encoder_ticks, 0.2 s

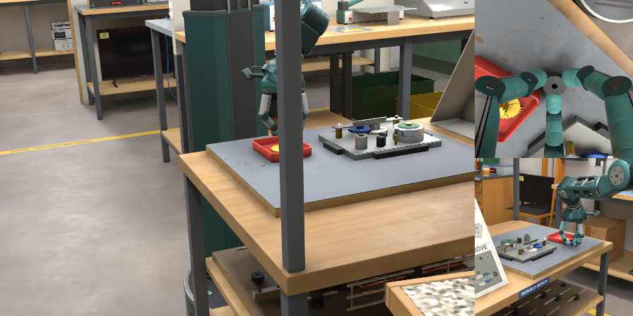R joints 45 6 76 -40 -70 -102, 281 -296 41, 0 0 -100, 40 92 0, 19, tips 0 -18 152, 16 10 152, -15 8 152. Torso joints 823. Base. Camera 1034 -1368 411, -61 73 -31, 78 63 -5
2562,2119,2911,1598,1249,890,19,0,-18,152,16,10,152,-15,8,152,823,0,0,2048

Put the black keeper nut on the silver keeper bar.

2549,2101,2983,1630,1268,770,4,0,2,141,-8,-5,135,10,-6,135,823,0,0,2048
